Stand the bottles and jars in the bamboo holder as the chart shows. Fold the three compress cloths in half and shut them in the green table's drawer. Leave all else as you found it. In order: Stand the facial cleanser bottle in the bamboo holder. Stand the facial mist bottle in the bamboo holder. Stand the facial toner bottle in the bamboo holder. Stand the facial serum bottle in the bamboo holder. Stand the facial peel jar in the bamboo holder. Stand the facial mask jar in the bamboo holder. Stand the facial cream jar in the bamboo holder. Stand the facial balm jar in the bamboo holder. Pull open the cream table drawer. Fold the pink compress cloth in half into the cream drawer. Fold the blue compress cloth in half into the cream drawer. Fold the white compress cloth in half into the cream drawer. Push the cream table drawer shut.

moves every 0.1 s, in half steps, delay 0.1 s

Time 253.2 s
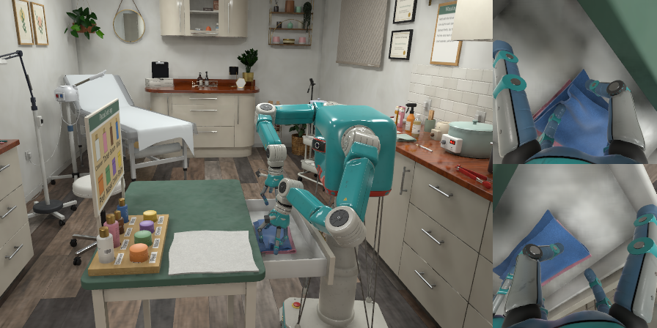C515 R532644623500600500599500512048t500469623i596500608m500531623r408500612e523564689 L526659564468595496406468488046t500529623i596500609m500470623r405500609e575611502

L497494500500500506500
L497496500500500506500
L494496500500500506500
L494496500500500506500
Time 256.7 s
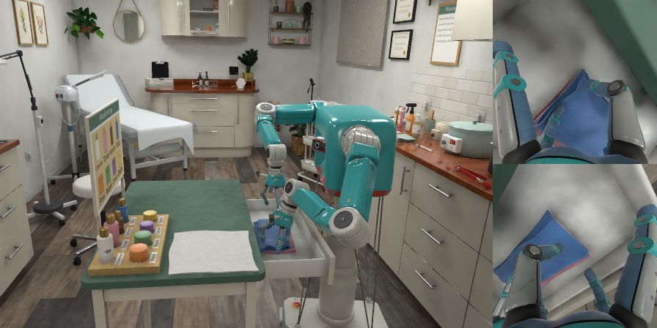C515 R532644624500600500599500512049t500469623i596500608m500531623r408500612e523564690 L527658564462592495408462488047t500530623i596500609m500470623r405500609e578612501

R496482517500506500500 L510458502501502492500
R495478525500508500500 L512448505501504486500
R492474530500510500500 L511442509500504482500e480522522
R492474530500512500500 L512444511500506479500e501580564
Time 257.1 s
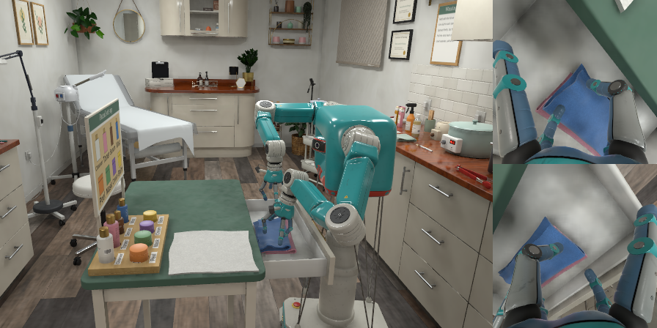C515 R531640628500600500600500506050t500468623i596500608m500531623r408500612e523562694 L529649565470595496405469490049t500531623i596500609m500469623r405500609e574609500

R493474529500512500500 L515448511500506479500
R494474531500510500500 L513452515502508480500e447492518
R492474530502510499500 L504452523499510483500e420446494
R490474532502510499500 L494460536498510486500e416446508
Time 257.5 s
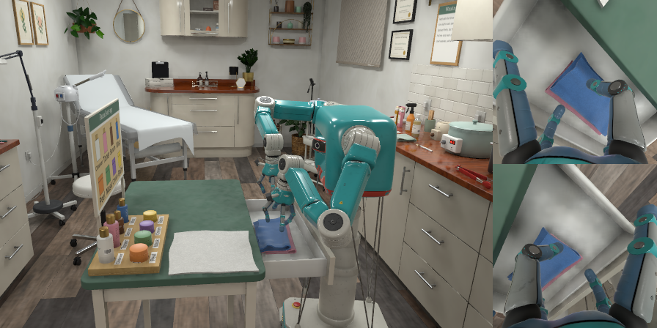C515 R529635634500600500600500498050t500468623i596500608m500531623r408500612e523558701 L532638568484599499401484495050t500531623i596500609m500469623r405500609e569617509

R491474533501510502500 L486468551500512487500e417460528
R493476535501510502500 L480474561501514489500e419464537
R493476535500510500500 L476474562501514492500e421456537
R493478535500510500500 L475474560501514492500e426448536
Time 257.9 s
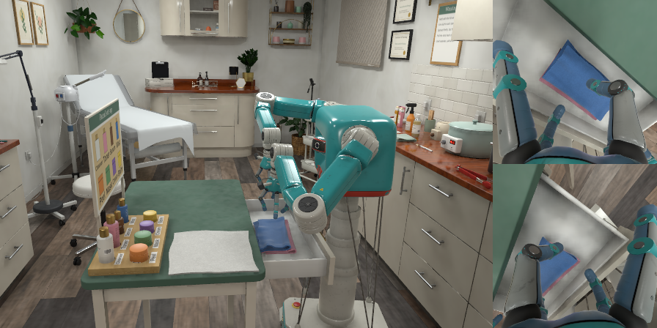C515 R527630642500600500600500491050t500468623i596500608m500531623r408500612e523554709 L528632579492600499400493504050t500531623i596500609m500469623r405500609e551607514

R493480535500510500500 L478472560501516492500e431446539
R493482532500508500500 L480474554502514493500e444450536
R495484528500506500500 L483480545502510493500e458456530
R497488518500504500500 L490486532500506494500e470466523
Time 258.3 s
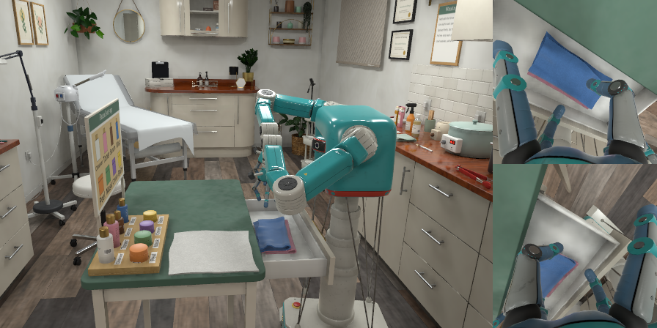C515 R525626649500600500599500484050t500468623i596500608m500531623r408500612e525551716 L524627591498600500401498514050t500531623i596500609m500469623r405500609e537596522

R499492511500504500500 L494490521500504497500e481474511
R500494506 L498492510502504499500e491488505
hold
hold
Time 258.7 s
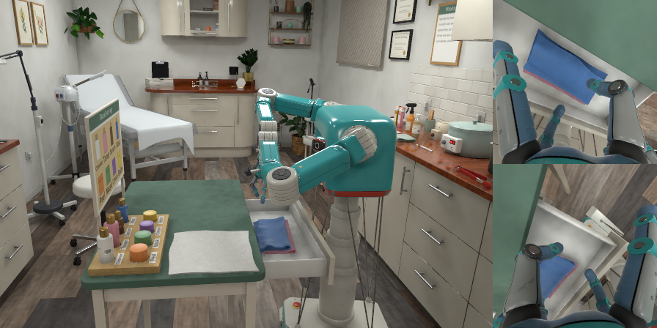C515 R524625651500600500598500482050t500468623i596500608m500531623r408500612e526550720 L522625595501600500402501518050t500531623i596500609m500469623r405500609e532590525

hold
hold
B498500500
B489500500
B480500500
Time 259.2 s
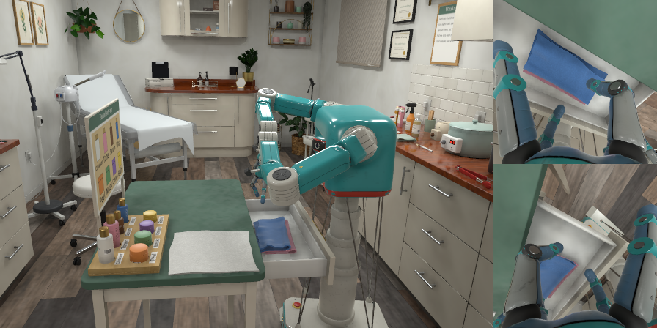C515 R525625651501600500598499482050t500468623i596500608m500531623r408500612e526550720 L523626595501600500402501518050t500531623i596500609m500469623r405500609e532590525

B480500500
B488500500
B495500497
B497500490
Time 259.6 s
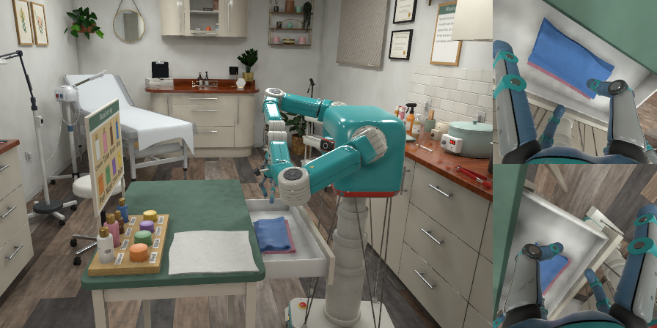C515 R532625651500600500598500482050t500468623i596500608m500531623r408500612e533550719 L530625595500600500402500518050t500531623i596500609m500469623r405500609e539590525

B496500479
L507496502 B495500471
R504498502 B494499463
B493498455
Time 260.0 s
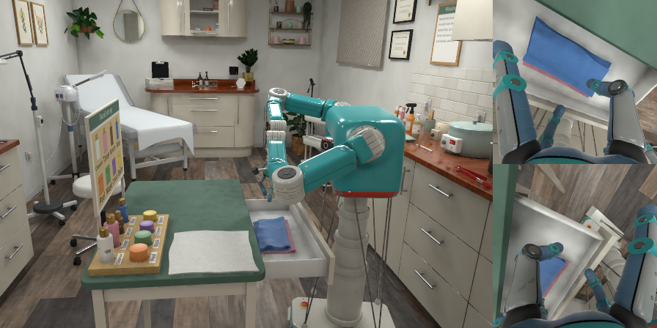C515 R535625655500600500597500476050t500468623i596500608m500531623r408500612e539550723 L530625599500600500403500524050t500531623i596500609m500469623r405500609e536590528

L498498501 B492497446
R501496502 B491495439
B490494432
B489492424
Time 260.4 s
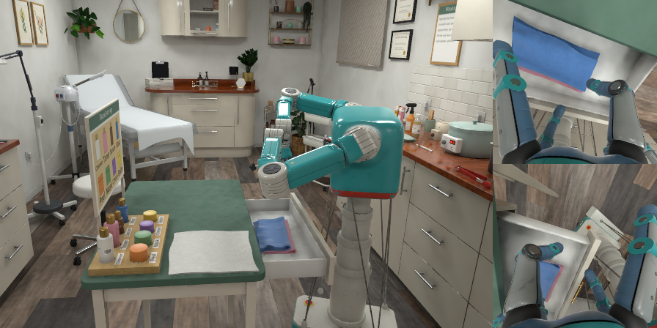C515 R542625665500600500593500463050t500468623i596500608m500531623r408500612e555550731 L529625610500600500407500537050t500531623i596500609m500469623r405500609e526590538

B488490416
B487488408
L501498502 B488487398
R501498502 B489485392
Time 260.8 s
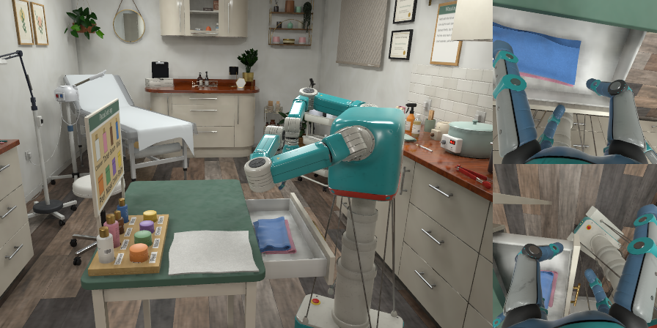C515 R555625675500600500584500446050t500468623i596500608m500531623r408500612e578550738 L531626624500600500416500554050t500531623i596500609m500469623r405500609e515590553

B489483392
B489481394
B489478393
R501498502 L501496502 B489476395
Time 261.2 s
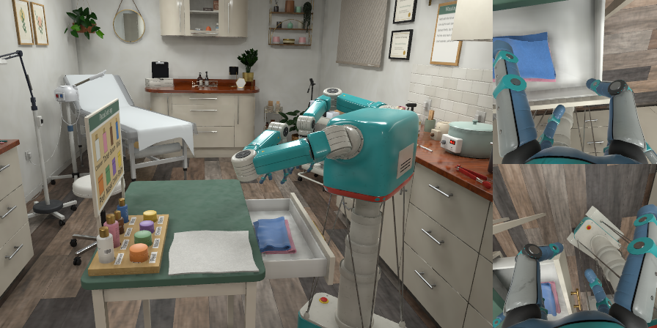C515 R572625686500600500568500427050t500468623i596500608m500531623r408500612e609550741 L536626643500600500431500573050t500531623i596500609m500469623r405500609e504590578

B489474396
B489471399
B489469404
B490466411
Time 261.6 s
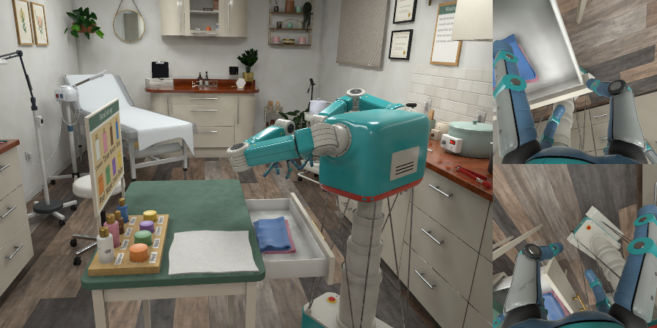C515 R589625694500600500550500413050t500468623i596500608m500531623r408500612e638550739 L544625660500600500450500586050t500531623i596500609m500469623r405500609e498590604

B490464417
B491461427
B491460436
B493457445
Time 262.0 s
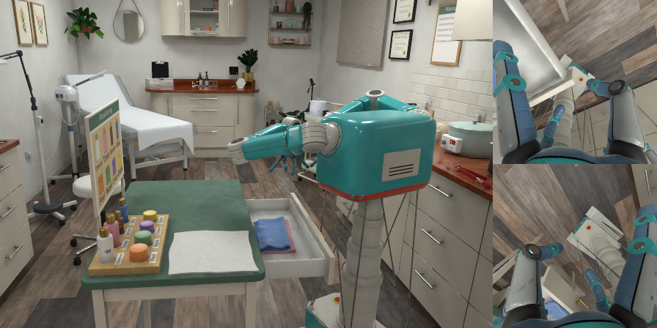C515 R603625698500600500533500406050t500468623i596500608m500531623r408500612e661550732 L553625672500600500467500594050t500531623i596500609m500469623r405500609e497590627

B494456456
L500498500 B495454470
R499498498 B495452488
R498496494
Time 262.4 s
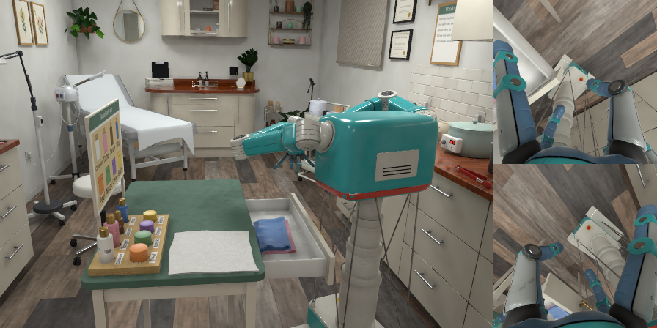C515 R611625700500600499523499403050t500468623i596500608m500531623r408500612e675550726 L558626679500600499477501597050t500531623i596500609m500469623r405500609e499590643

L502496496 B490451496
L502498499 B481451500
B469453485
B458455478
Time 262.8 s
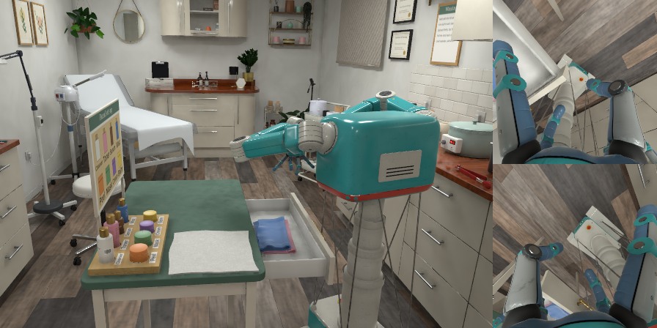C515 R611625693500600499526499403050t500468623i596500608m500531623r408500612e674550721 L559626671500600499474501596050t500531623i596500609m500469623r405500609e501590632

B450456477
B442457476
B435459476
L503496497 B431460476
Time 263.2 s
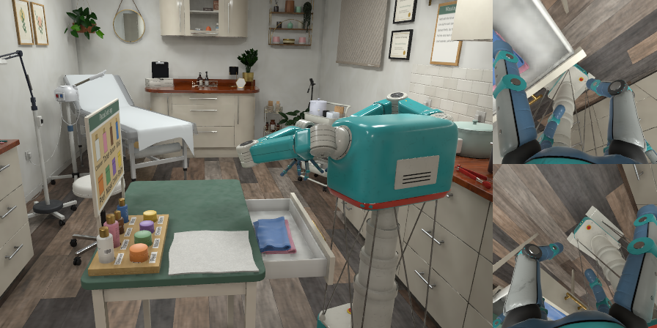C515 R620625673500600500526499403050t500468623i596500608m500531623r408500612e682550701 L568626650500600499473501596050t500531623i596500609m500469623r405500609e509590612

B428461476
B427462476
B428463476
B431465476
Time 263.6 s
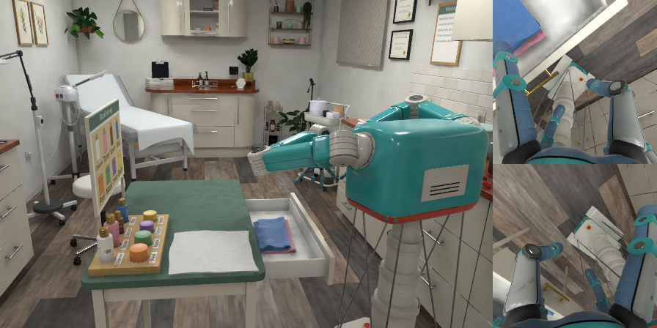C515 R631625646500600500526500403050t500468623i596500608m500531623r408500612e694550675 L579625624500600500473500596050t500531623i596500609m500469623r405500609e521590586

B436465476
B442466476
B451467476
B461467476
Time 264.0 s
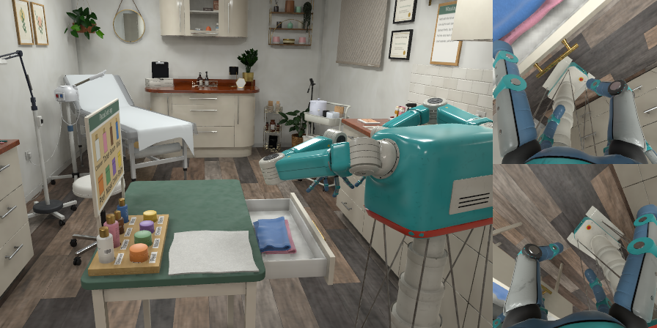C515 R639625627500600500526500403050t500468623i596500608m500531623r408500612e701550659 L588625605500600500473500596050t500531623i596500609m500469623r405500609e528590569

B471468475
L498498501 B482468475
hold
hold
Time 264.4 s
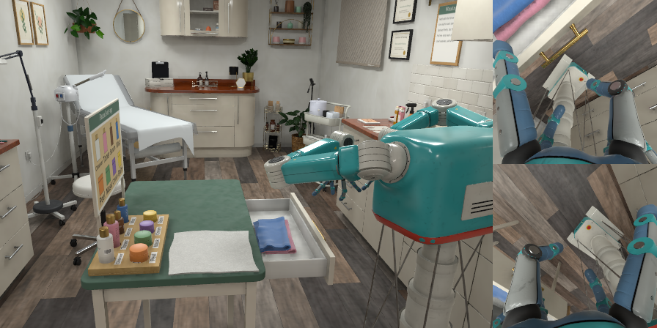C515 R644625620500600500525500403050t500468623i596500608m500531623r408500612e705550649 L592625599500600500475500597050t500531623i596500609m500469623r405500609e532590561

hold
R499496496
L500496494
hold
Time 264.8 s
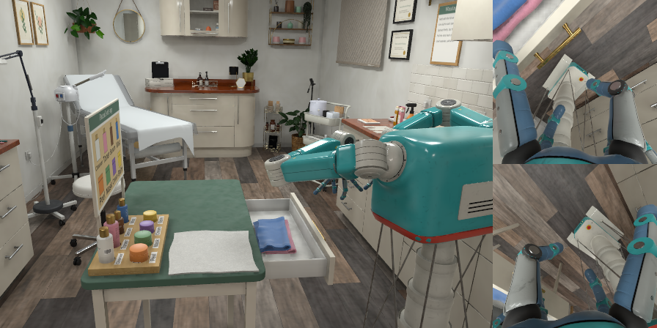C515 R646625621500600500522500402050t500468623i596500608m500531623r408500612e709550647 L593625601500600500478500598050t500531623i596500609m500469623r405500609e533590565

hold
hold
hold
B500500501
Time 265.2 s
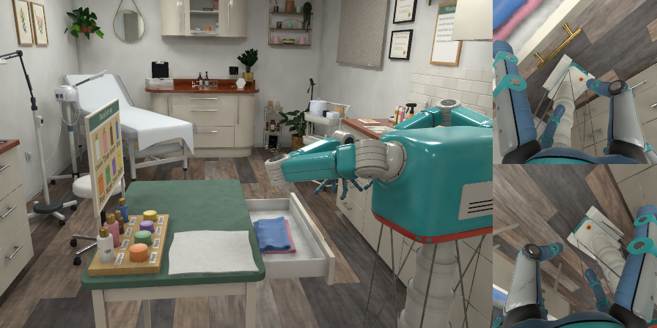C515 R646625621500600500522500402050t500468623i596500608m500531623r408500612e709550647 L593625601500600500478500598050t500531623i596500609m500469623r405500609e533590565

B501500504
B500500507
B500500514
B502500527
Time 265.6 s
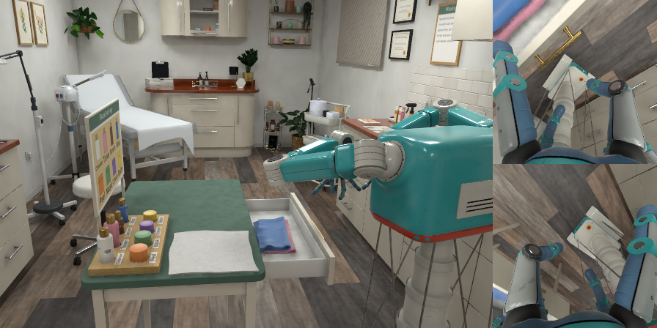C515 R644625622500600500523500403050t500468623i596500608m500531623r408500612e708550649 L592626602500600499477501597050t500531623i596500609m500469623r405500609e532590565

B505501537
R497498500 B508502544
L500498500 B510503550
L499498498 B511505553
